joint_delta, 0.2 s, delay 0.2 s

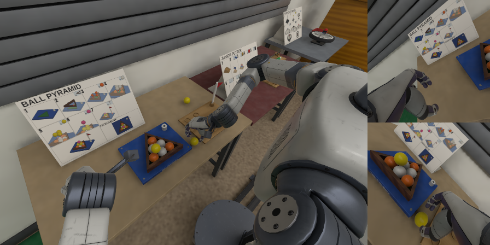R joints 64 40 -104 128 18 -82 96, 414 -96 48, 0 0 -100, 100 6 0, 47, tips 15 16 124, 24 77 125, 6 78 126, -10 40 66, -22 39 60. L joints 25 80 -30 128 53 -65 48, 470 340 193, 0 0 -100, -100 0 0, 50, tips 15 -14 124, 23 -79 125, 6 -79 125, -10 -40 66, -21 -39 60. Torso joints 726. Base. Camera 189 355 691, 37 -56 -74, -80 -60 6

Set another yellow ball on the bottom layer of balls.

R492499496492490507501504t500498500i500502500m500502500r500500500l500500500 L500500500500500500500501t500501500i499499500m499500500r500501500l500500500 B500500500
